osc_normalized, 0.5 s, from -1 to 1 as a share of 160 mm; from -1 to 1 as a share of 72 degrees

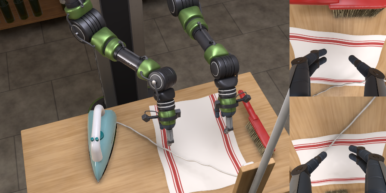R 555 36 99, 0 0 -100, -100 10 0, 55, tips 0 -37 146, 12 36 147, -12 36 147. L 571 247 102, 0 0 -100, 99 -11 0, 55, tips 0 37 145, 12 -36 147, -12 -36 147. Camera 1277 -198 1299, -60 13 -79, 28 96 -5

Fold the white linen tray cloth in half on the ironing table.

[-0.044, 0.099, -0.340, -0.001, 0.001, 0.007, 0.12, 0.000, 0.000, 0.000, 0.000, 0.000, 0.000, 0.000, 0.000, 0.000, -0.015, 0.098, -0.347, -0.001, 0.002, 0.007, 0.13, 0.000, 0.000, 0.000, 0.000, 0.000, 0.000, 0.000, 0.000, 0.000]
